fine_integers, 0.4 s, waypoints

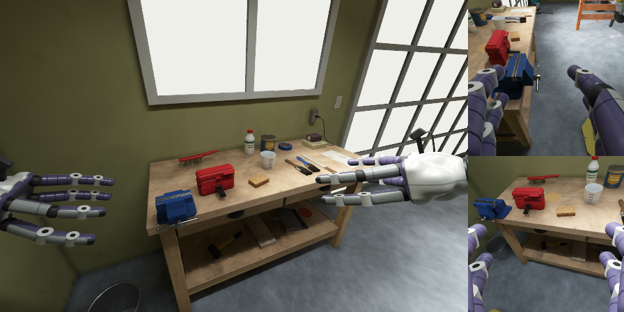R 550 -448 284, 76 46 -46, 47 -88 -11, 202, tips 29 -117 235, 29 116 235, -29 116 235, -29 -116 235. L 629 304 235, 15 -90 -42, -99 -15 -2, 115, tips 29 52 251, 29 -88 246, -29 -88 246, -29 88 246. Camera 160 -18 591, 88 -18 -44, -20 -98 0
55019,-44811,28393,-23792,-5100,-13899,20170,2948,-11659,23465,2948,11634,23473,-2948,11634,23473,-2948,-11634,23473,62863,30401,23531,16508,-14278,10778,11451,2948,5190,25083,2948,-8821,24551,-2948,-8821,24551,-2948,8819,24552

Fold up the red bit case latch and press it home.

55018,-44810,28395,-23789,-5103,-13899,20170,2948,-11659,23465,2948,11634,23473,-2948,11634,23473,-2948,-11634,23473,62857,30413,23559,16491,-14286,10778,0,2948,-5963,21304,2948,-2802,25064,-2948,-2141,25026,-2948,2040,25027
